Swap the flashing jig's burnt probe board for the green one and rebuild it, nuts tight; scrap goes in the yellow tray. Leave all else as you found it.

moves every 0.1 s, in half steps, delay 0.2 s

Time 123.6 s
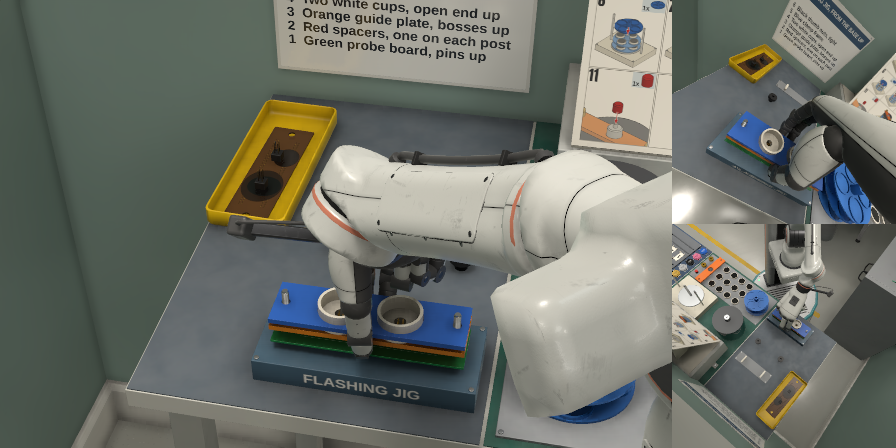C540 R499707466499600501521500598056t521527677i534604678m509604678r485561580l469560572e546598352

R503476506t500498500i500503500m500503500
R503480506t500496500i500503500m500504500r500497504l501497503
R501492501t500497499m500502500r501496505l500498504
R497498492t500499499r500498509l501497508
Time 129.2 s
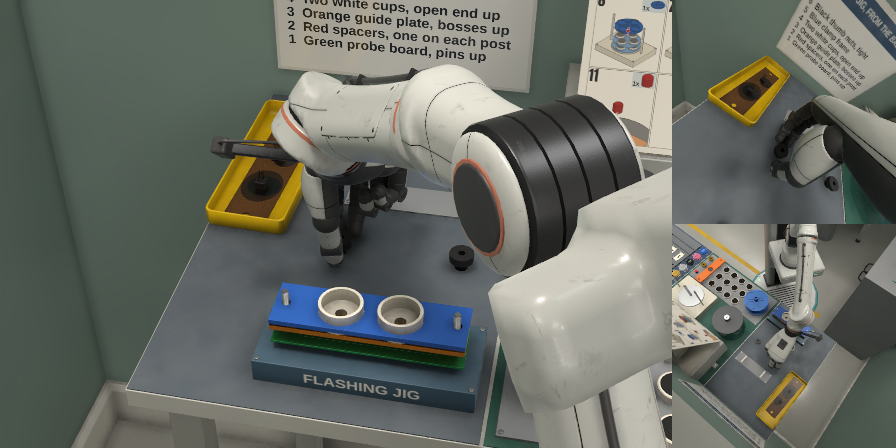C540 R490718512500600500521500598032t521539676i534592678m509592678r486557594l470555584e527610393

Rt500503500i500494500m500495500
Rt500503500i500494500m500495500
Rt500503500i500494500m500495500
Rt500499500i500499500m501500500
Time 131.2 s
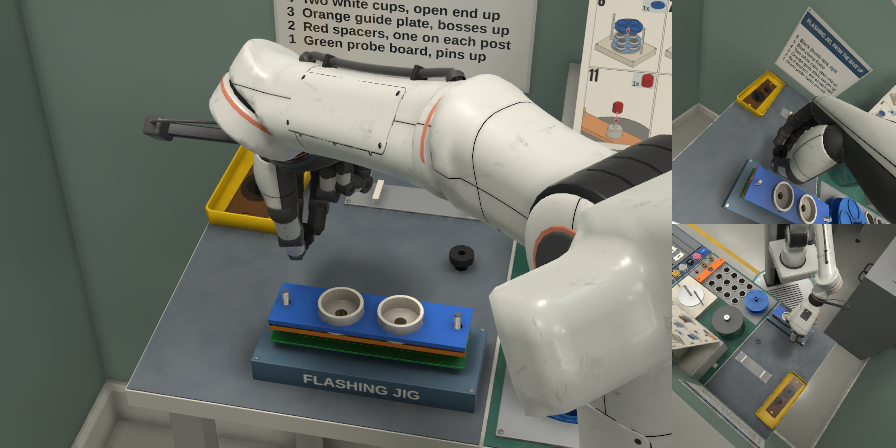C540 R480692480500600502522498598020t521543676i534584678m509585678r486560580l469560572e537600365

R486514458
R494508477
hold
R501498499
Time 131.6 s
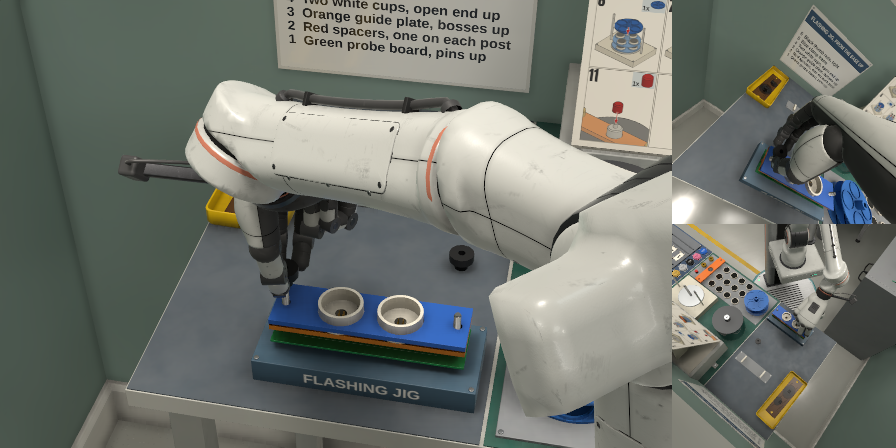C540 R477695471500600501522499598020t521543676i534584678m509585678r485561579l469560572e538599361

hold
hold
hold
hold
hold
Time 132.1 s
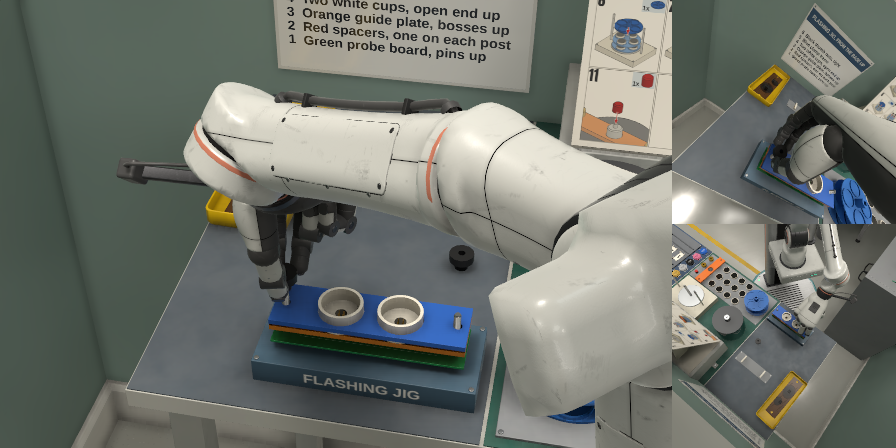C540 R477695471500600501521499598020t521543676i534584678m509585678r485561579l469560572e538599361

hold
R501504501
R501508501
R501510499
R501510499
R501508499
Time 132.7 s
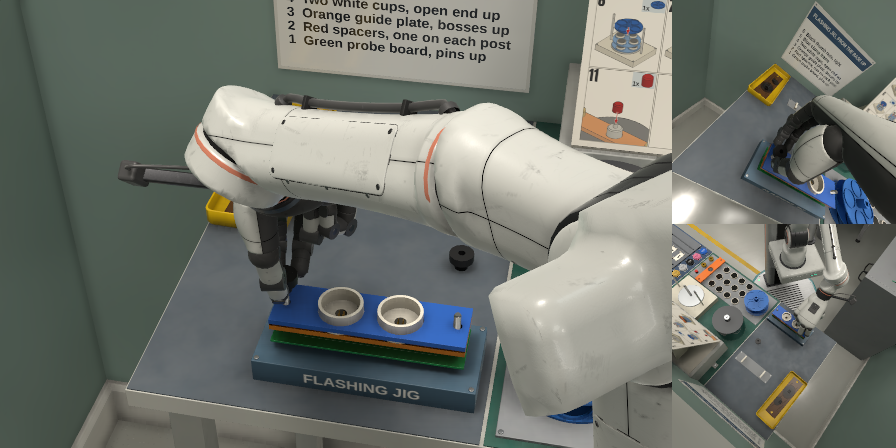C540 R477696471500600501522500598020t521543676i534584678m509585678r485561579l469560572e538599362

hold
hold
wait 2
R501504499
R501508499
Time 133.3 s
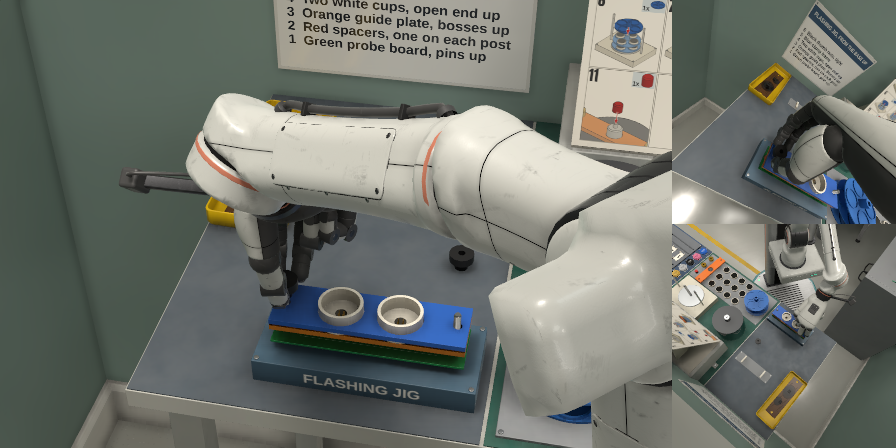C540 R477697471500600501521499598020t521543676i534584678m509585678r485561579l469560572e538599362

hold
hold
Rt503515496i498493498m499493497
hold
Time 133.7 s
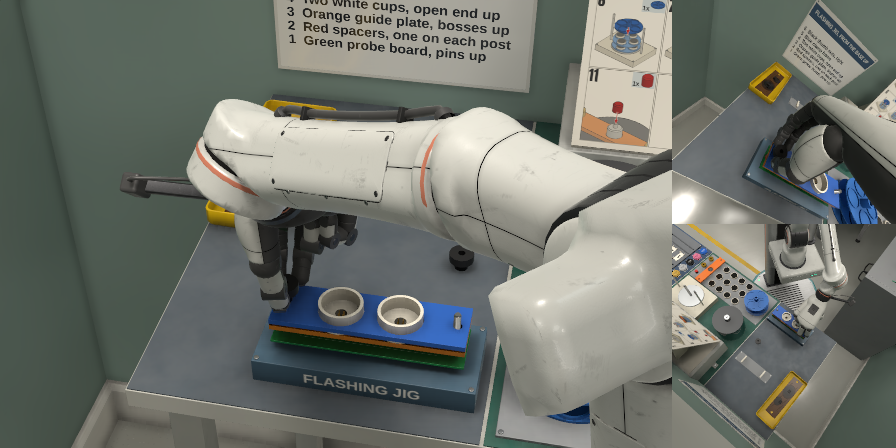C540 R477698471500600501521500598020t521544676i534584678m509586678r485561579l469560572e538599362

Rt502511497i499495498m499495498
Rt501504499i500498499m500498499
Rt500499500i501500500m501500500
Rt500499500i500501500m501501500
Rt500498500i500502500m500502500
Rt500498500i500503500m500503500
Rt500495500i500507500m500507500r500499502l500499502
Rt500495500i499508500m500507500l500500504
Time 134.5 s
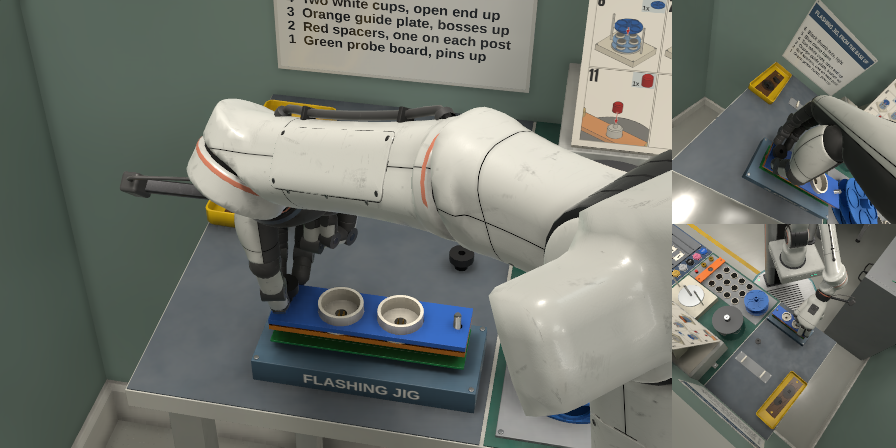C540 R477698471500600501521499598026t521541677i534587678m509588678r485561579l469560572e538599362

Rt500498500r500497508l501498505
R501500501r500498505l502497508
R501502504r501496506l501498505
R500504511r501498505
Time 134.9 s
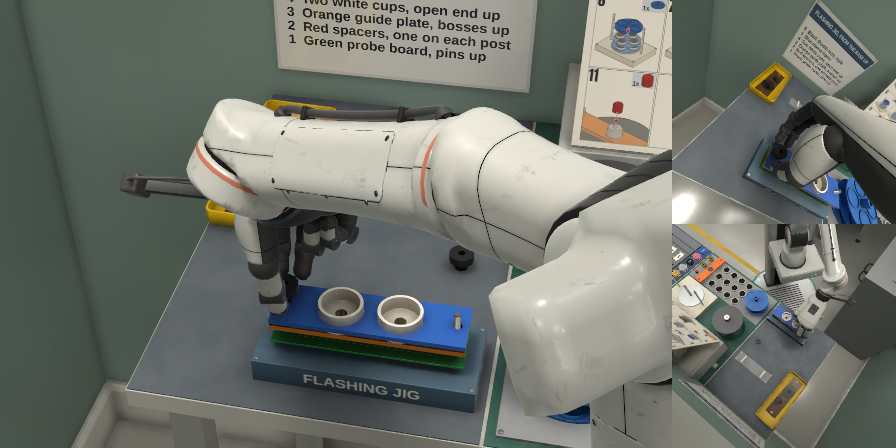C540 R477698471500600501521499598037t521537677i534595678m509595678r486558586l469557578e537599362

R484504527l500500502
R472502542r500500503l500500502
R490500552t501505500r499501502
R521498552t501508499r499501502l501500502
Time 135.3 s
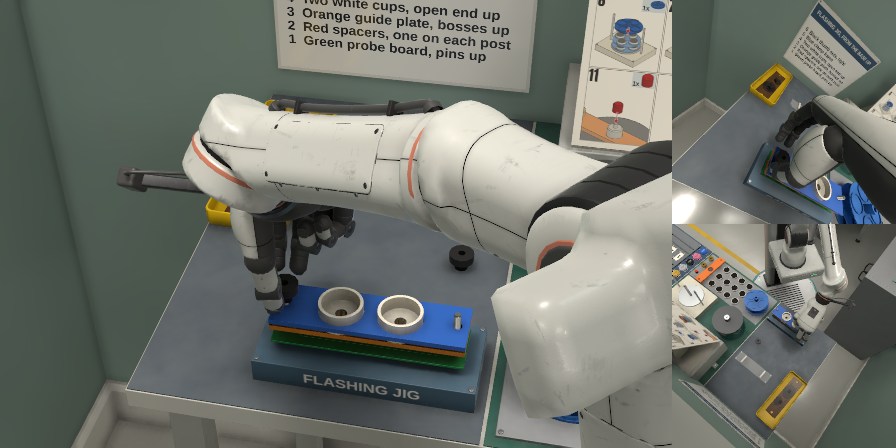C540 R473699476500600500521500598042t521532677i533595678m509595678r487556591l469556582e534600367

R548498528t499509499r500501502l501499501
R559498497t497505499l501499501
R545500463
R518500442t495496500
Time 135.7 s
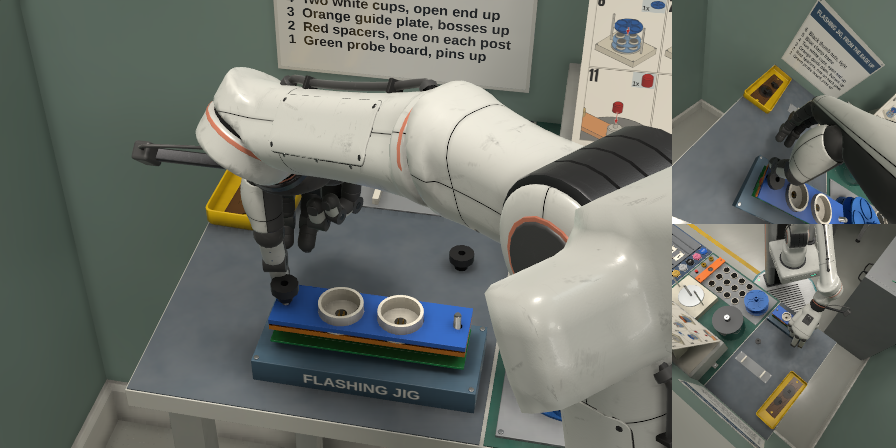C540 R481699483500600500522500598030t525544676i534595678m509595678r486557594l470556584e535600369

R480502446t497493501
R452502466t500490502
R443500500t504491502
R452498534t508496501
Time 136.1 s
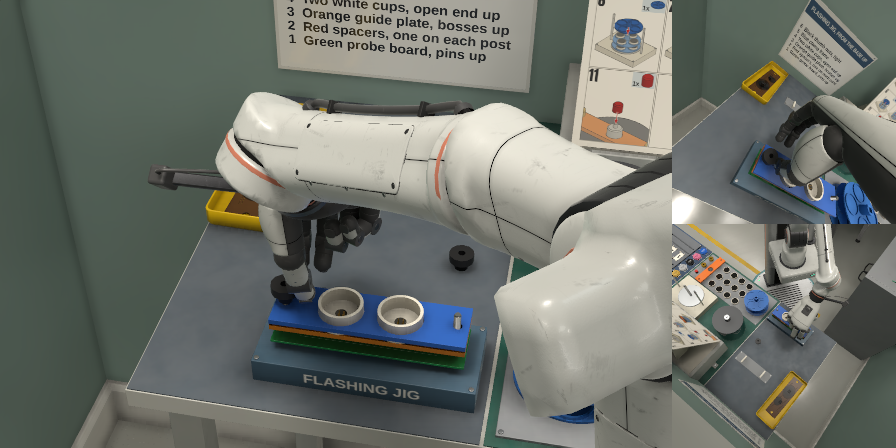C540 R479699473500600501522499598036t514538676i534595678m509595678r486557594l470556584e537599363

R486500554t508503500
R520500554t505507499
R548498528t502509499
R561498496t497508499
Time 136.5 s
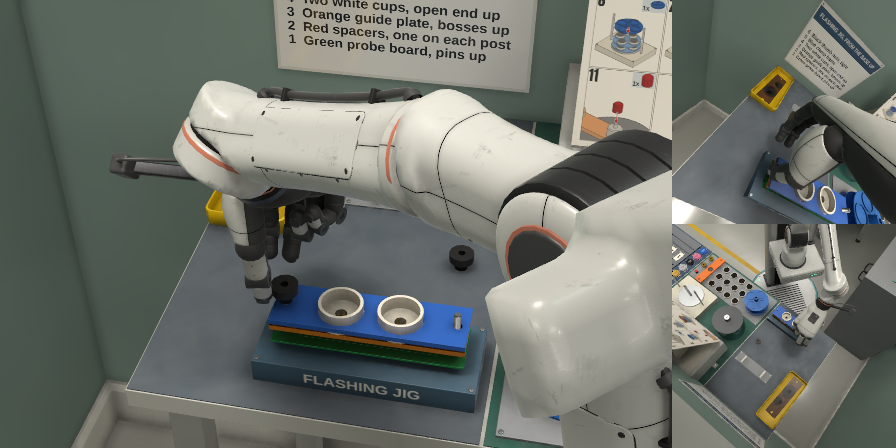C540 R475700482500600500521500598043t527531678i534595678m509595678r486557594l470556584e532601371

R549500462t492503499
R520504441t490496500
R482504445t492490502
R452502466t497487503
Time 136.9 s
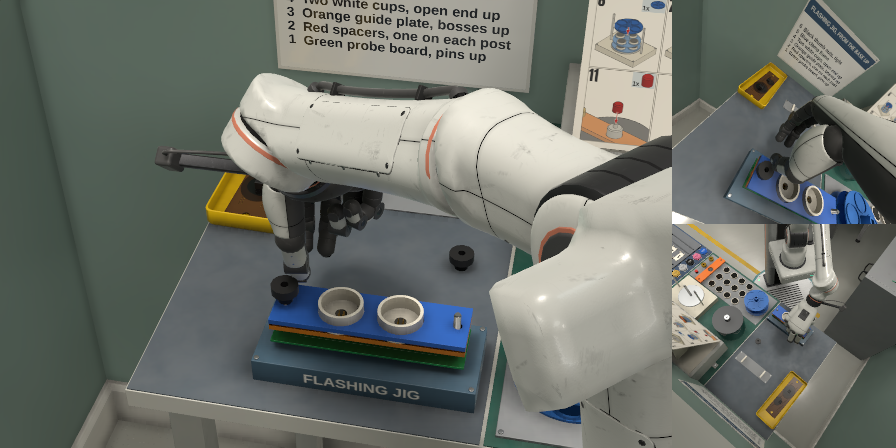C540 R483699477499600501522499598025t521549674i534595678m509595678r486557594l470556584e538599364

R442500501t502489503
R452500534t507495501
R486502554t508501500
R520500554t506507499
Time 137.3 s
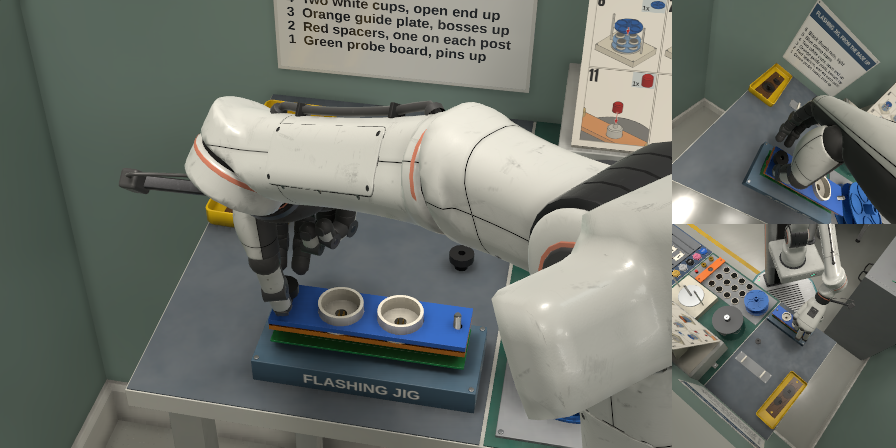C540 R473700476500600501521499598045t517529678i534595678m509595678r486557594l470556584e534600367

R548498528t502510499
R561498496t498509499
R551498463t491507499
R523502441t488498500
